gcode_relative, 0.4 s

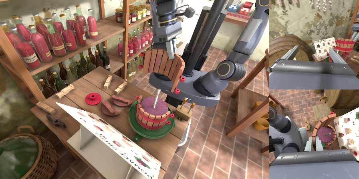R 328 -100 1145, 11 42 -90, 97 -26 0, 11. L 331 278 1200, 82 -57 -7, -57 -81 -14, 110. Base. Camera 850 -43 1439, -64 -26 -72, -44 89 7

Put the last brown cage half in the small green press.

T1 G91 G1 X-10.5 Y13.2 Z-89.8 A0.2 B0.3 C5.4 S0.2
